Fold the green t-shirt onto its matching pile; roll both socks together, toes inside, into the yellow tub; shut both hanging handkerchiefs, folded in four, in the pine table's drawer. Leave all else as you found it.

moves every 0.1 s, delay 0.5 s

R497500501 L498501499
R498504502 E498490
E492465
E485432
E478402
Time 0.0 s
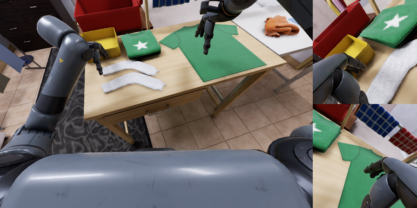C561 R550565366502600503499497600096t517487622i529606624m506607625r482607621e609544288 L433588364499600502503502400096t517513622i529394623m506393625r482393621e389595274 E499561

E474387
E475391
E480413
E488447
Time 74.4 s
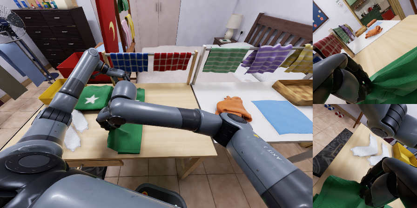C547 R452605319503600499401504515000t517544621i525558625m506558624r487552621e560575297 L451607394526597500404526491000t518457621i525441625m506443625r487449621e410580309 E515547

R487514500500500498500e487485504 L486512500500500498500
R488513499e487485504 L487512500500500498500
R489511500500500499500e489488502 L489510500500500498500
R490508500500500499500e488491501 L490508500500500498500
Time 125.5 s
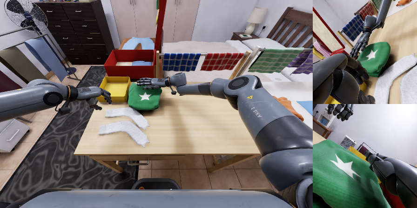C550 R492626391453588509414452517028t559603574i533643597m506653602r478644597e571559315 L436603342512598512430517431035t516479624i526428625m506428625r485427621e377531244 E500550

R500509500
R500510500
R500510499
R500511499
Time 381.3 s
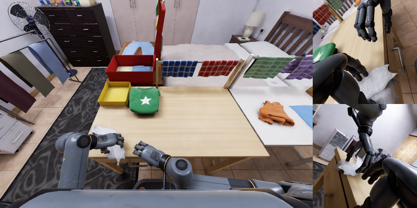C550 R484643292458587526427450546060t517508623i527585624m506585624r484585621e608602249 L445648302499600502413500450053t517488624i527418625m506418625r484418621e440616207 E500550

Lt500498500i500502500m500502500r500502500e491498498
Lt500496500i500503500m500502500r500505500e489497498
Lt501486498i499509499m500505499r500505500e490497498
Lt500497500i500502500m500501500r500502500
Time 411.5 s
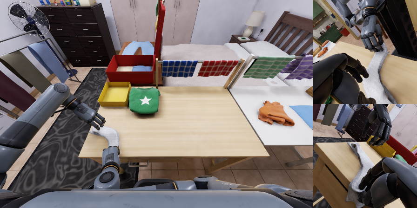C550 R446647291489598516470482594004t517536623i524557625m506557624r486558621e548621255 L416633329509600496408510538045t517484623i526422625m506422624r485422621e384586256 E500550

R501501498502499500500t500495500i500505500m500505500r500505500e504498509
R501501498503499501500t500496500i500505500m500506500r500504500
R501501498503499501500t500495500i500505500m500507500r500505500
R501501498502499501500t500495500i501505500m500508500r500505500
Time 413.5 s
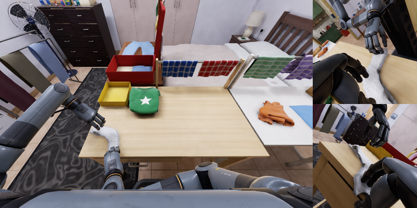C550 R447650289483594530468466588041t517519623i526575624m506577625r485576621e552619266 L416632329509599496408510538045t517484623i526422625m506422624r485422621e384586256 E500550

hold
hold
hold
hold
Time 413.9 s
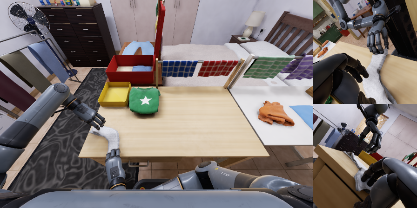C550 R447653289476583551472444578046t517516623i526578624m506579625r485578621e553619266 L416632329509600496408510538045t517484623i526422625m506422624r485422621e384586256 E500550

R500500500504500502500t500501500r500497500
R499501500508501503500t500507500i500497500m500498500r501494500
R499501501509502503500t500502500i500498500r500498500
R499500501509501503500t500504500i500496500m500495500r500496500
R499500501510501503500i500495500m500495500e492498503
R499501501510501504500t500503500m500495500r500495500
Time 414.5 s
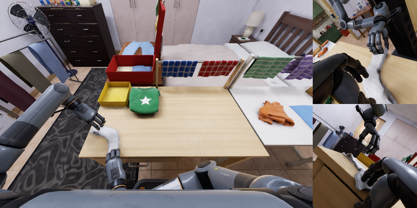C550 R447653289475581553472441576046t517516623i526578624m506579625r485579621e553619266 L416632329509599496408510538045t517484623i526422625m506422624r485422621e384586256 E500550

R498501501509501504500t500503500i500496500m500495500
R498501501509502503500t500503500i500496500m500495500r500495500e493502492
R498500501509502503500t500503500i500496500m500495500e495503487
R499500500508501503500t500503500i500496500m500495500r500496500e496503487
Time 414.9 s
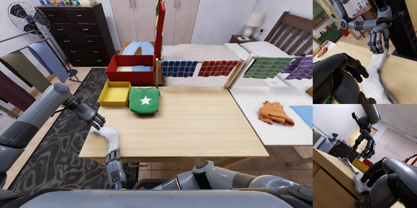C550 R447653290473571564477430568038t517520623i526575624m506575625r485574621e550619266 L416632329509599496408510538045t517484623i526422625m506422624r485422621e384586256 E500550

R500499500502500501500t500503500i500496500
R500498501495500498500t500504500i500496500m500497500r500497500
R500497502492500497500t500504500i500497500m500498500
R499496501490500497500t500504500i500496500m500497500r500497500
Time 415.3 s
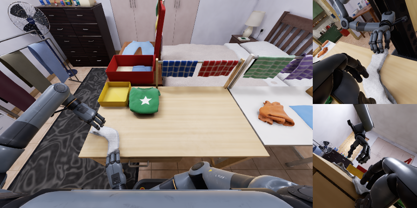C550 R446653290471560575482420557029t517523623i526570624m506569625r486568621e547618265 L416632329509599496408510538045t517484623i526422625m506422624r485422621e384586256 E500550

R499495500489500497500t500504500
R500496501488500496500t500508498i500496499m500497499r500494500
R500496502487500495500t502520493i499489496m500493497r501494500
R499496502486500496500t503530487i499483493m500490496
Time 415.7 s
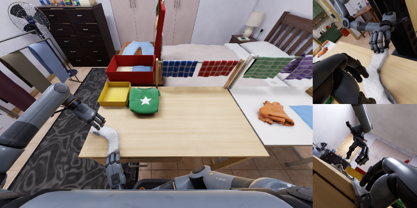C550 R446652291472560575482420557020t517527623i525565624m506564625r486565621e547619262 L416633329509600496408510538045t517484623i526422625m506422624r485422621e384586256 E500550

R499497501488500496500t503525488i499486494
R500498500490500497500t499489504i500506502m500502502r500502500
R500498501491500497500t501500501i500498500m500500501r500499500
R500498501491500497500t502513495i499491497m500495498r500497500
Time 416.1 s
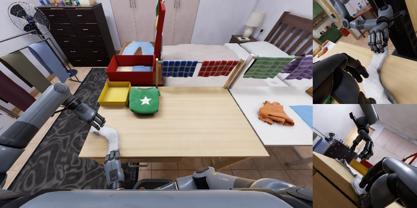C550 R446651291475573563478432570009t517535622i525560624m506561624r486560621e550620261 L416633329509599496408510538045t517484623i526422625m506422624r485422621e384586256 E500550

R499498501491500497500t503523490i499486495m500492497
R499498501490500497500t500494502i500504501m500502501r500502500
R499497502490500497500t501499501i500500501m500501501r500499500
R499498502490500497500t501506498i500496499m500498499e495500500
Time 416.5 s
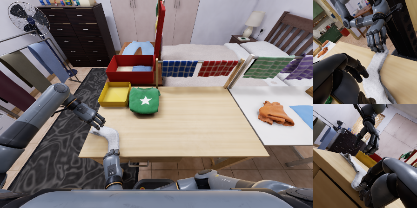C550 R445650291479585549475447581002t517540621i525559624m506558624r486558621e551621260 L416633329509599496408510538045t517484623i526422625m506422624r485422621e384586256 E500550

R499499501494500498500t501512496i499493498m500496499
R500499500498500499500t499494502i500500501m500501501r500503500
Rt500492502
Rt500492503i500501501m500502501
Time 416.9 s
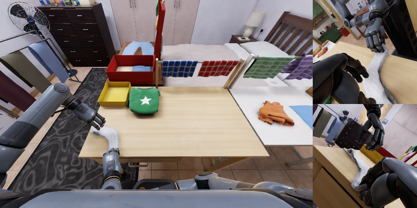C550 R445649291483592536473460588001t517540622i525558624m506557624r487556621e550621258 L416633329509599496408510538045t517484623i526422625m506422624r485422621e384586256 E500550

Rt500497501
Rt500501500
Ri500500499
hold
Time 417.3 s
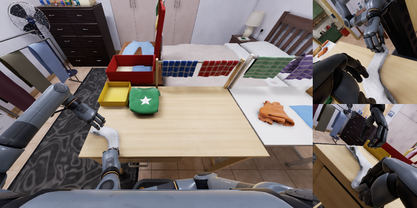C550 R445649291485595529472468591002t517539623i524558625m506557624r487556621e549621258 L416632329509599496408510538045t517484623i526422625m506422624r485422621e384586256 E500550

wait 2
Re499495518
R500500501e498489536
Re496484542
R501501501e494482540
Re492480538
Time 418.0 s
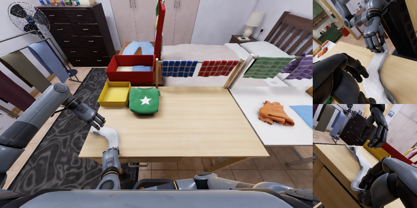C550 R445649291485595529472468590006t517535624i524558624m506558625r486558621e549621258 L416632329509600496408510538045t517484623i526422625m506422624r485422621e384586256 E500550

R501500500500500499500e489477536
Rm500499500e487475534
R501500501m500499499e486473531
R500500501e484471529
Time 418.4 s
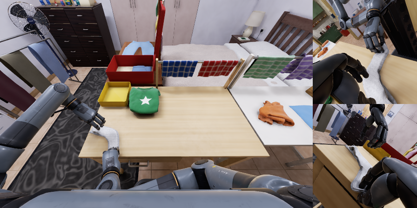C550 R445649292485594529472468590006t517535624i525558624m506558625r486558621e548617270 L416632329509600496408510538045t517484623i526422625m506422624r485422621e384586256 E500550

R500500501500501500500e482469526
Re481468523
Re480466520
R500500501e479465517
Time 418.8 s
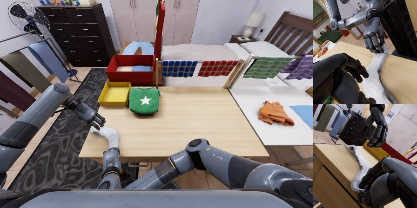C550 R445649291485594529472467590006t517535624i525558624m506558625r486558621e544607286 L416632329509600496408510538045t517484623i526422625m506422624r485422621e384586256 E500550

Rm500500501e478464514
R501499501t500502500r500498500e478464510
R500498501497500498500t500506500i500496501m500496501r501494500e484468508
R499497502492500497500m500495500e496479508
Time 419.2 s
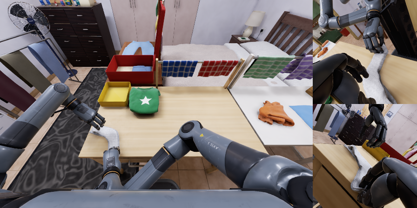C550 R445649291485594530473467590006t517535624i525558624m506558624r486558621e537593298 L416632329509600496408510538045t517484623i526422625m506422624r485422621e384586256 E500550

R500497501492500498500t500506500i499495500m500494500r501494499 L500500500
R500499501t500507499i499492499m500494499r500494499
Rt500508499m500493499
Rt500508497i500495498m500496498
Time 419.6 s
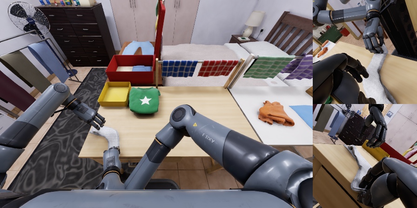C550 R445649291485594529473468591005t517536624i525558624m506557625r487557621e527578304 L416632329509600496408510538045t517484623i526422625m506422624r485422621e384586256 E500550

R500499501496500498500t502523492i499487495m500492496
R500497503489501496500t505536484i498480491m500488493
R499494505486501495500t506541480i498476489m500486493
R498491507485501496500e511493507
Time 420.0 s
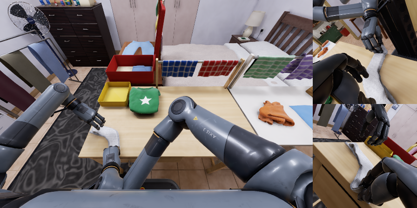C550 R445648292487597521472476593000t517538625i524555626m506554626r487551621e527572306 L416632329509599496408510538045t517484623i526422625m506422624r485422621e384586256 E500550

R498491507485501496500
R498492507486500496500
R498495507486500495500
R498497508485500495500
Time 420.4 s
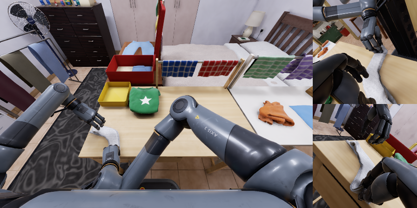C550 R445647292490599514472484595000t516540625i524554626m506553626r487547621e529572307 L416632329509599496408510538045t517484623i526422625m506422624r485422621e384586256 E500550

R497498509485500496500
R497498509485501496500e503498502
R497499509485501496500e500498501
R497500510486500496500
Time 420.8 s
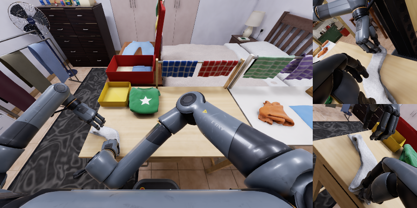C550 R444644294497600492472507596000t516540625i524554626m506553626r487547621e534570310 L416633329509600496408510538045t517484623i526422625m506422624r485422621e384586256 E500550

R497502510486500496500
R498505510485500495500
R498506509485500495500
R497506507485500496500e489501495
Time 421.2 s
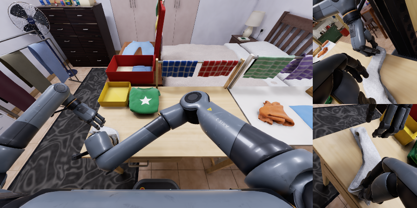C550 R444643297503595469474531591000t516540625i524554626m506553626r487547621e536570311 L416632329509599496408510538045t517484623i526422625m506422624r485422621e384586256 E500550

R498504505489500497500e491496497
hold
hold
hold
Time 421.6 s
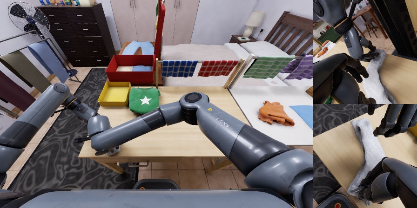C550 R443643301509585449477552582000t516541625i524554626m506553626r487547621e534571310 L416632329509600496408510538045t517484623i526422625m506422624r485422621e384586256 E500550

hold
hold
hold
hold
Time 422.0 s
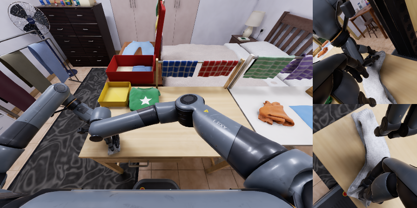C550 R442645303513576436479565573000t516541625i524554626m506553626r487547621e531571308 L416633329509599496408510538045t517484623i526422625m506422624r485422621e385586256 E500550

hold
R499501502 L497499501
R499501505e497494501 L494499502
R498500508e495490502 L492499503e498495502
R497500509e495491501 L490498503e496491503
R497500507 L489497503e495489503
R498500506501500501500 L489497503e496490504
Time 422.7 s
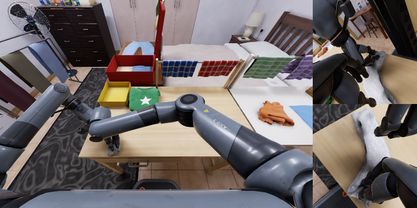C550 R442645303513576436479565573000t516541625i524554626m506553626r487547621e531571308 L416633329509599496408510538045t517484623i526422625m506422624r485422621e384586256 E500550

R499499504505500502500 L489498504e498494504
R500499502508500502500 L490498503
R501499501510500503500t505530486i499483492m500490494r500503501 L491498502
R500499500511500504500t502514495i499491497m500494497r500504500 L493498502
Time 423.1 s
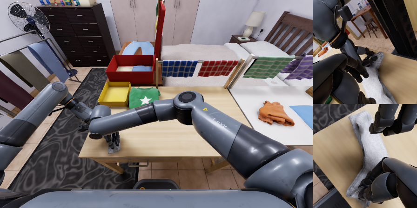C550 R441645306513576436479565573000t516541625i524554626m506553626r487547621e529568309 L413632330509599496408510538045t517484623i526422625m506422624r485422621e384584257 E500550

R500500501513500504500t501497498i500503499m500504498r499510501 L497499501
R500500501514500504500t501501499i500498499m500499499r500503500 L499500501
R500499501513500504500t501496499i500504499m500504499r499506500
R500499501512500503500t501498499i500502498m500502499r500502500
